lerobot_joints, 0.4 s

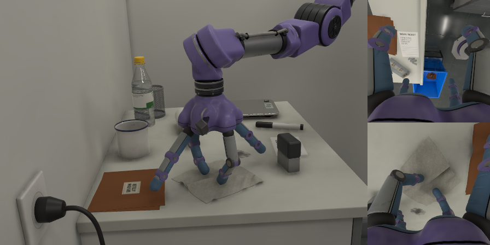R joints 53 11 40 44 -114 136, 745 -387 17, 0 0 -100, -29 -96 0, 40, tips 0 -30 178, 145 0 158, 0 29 177, -145 0 159. L joints 55 0 61 112 158 -158, 737 258 187, 0 0 -100, 0 -100 0, 195, tips 0 110 179, 110 0 179, 0 -110 179, -110 0 179. Camera 1394 99 408, -72 -62 -32, -64 77 -6
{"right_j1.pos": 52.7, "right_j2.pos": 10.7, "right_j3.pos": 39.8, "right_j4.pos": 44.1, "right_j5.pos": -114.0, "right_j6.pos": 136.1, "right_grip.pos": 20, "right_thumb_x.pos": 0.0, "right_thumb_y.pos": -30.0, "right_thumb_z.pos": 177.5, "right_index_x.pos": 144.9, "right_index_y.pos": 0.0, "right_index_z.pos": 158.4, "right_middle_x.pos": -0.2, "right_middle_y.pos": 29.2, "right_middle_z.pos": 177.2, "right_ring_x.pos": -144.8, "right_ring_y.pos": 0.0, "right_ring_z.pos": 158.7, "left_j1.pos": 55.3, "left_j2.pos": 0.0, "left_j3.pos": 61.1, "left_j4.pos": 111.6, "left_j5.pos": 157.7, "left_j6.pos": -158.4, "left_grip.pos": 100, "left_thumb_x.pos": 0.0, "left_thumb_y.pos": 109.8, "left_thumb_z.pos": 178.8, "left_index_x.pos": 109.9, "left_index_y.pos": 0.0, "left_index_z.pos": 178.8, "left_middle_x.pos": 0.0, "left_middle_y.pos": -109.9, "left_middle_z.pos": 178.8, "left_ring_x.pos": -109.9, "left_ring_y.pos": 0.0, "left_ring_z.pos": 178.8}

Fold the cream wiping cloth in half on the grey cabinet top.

{"right_j1.pos": 46.6, "right_j2.pos": 11.4, "right_j3.pos": 50.2, "right_j4.pos": 49.4, "right_j5.pos": -120.7, "right_j6.pos": 131.9, "right_grip.pos": 15, "right_thumb_x.pos": 0.0, "right_thumb_y.pos": -25.4, "right_thumb_z.pos": 176.4, "right_index_x.pos": 131.7, "right_index_y.pos": 0.0, "right_index_z.pos": 168.7, "right_middle_x.pos": -0.2, "right_middle_y.pos": 23.5, "right_middle_z.pos": 176.3, "right_ring_x.pos": -132.3, "right_ring_y.pos": 0.0, "right_ring_z.pos": 168.7, "left_j1.pos": 55.3, "left_j2.pos": 0.0, "left_j3.pos": 61.1, "left_j4.pos": 111.6, "left_j5.pos": 157.7, "left_j6.pos": -158.4, "left_grip.pos": 100, "left_thumb_x.pos": 0.0, "left_thumb_y.pos": 109.8, "left_thumb_z.pos": 178.8, "left_index_x.pos": 109.9, "left_index_y.pos": 0.0, "left_index_z.pos": 178.8, "left_middle_x.pos": 0.0, "left_middle_y.pos": -109.9, "left_middle_z.pos": 178.8, "left_ring_x.pos": -109.9, "left_ring_y.pos": 0.0, "left_ring_z.pos": 178.8}
